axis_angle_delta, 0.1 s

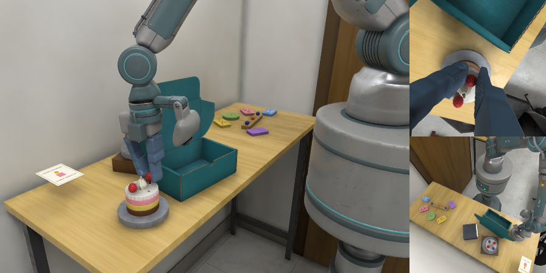R 308 474 90, -6 -5 -100, -93 -37 8, 16. Camera -242 799 434, 70 -61 -37, -65 -76 1

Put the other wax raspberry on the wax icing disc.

position: 0.0 0.0 -0.2; gripper: 1.6
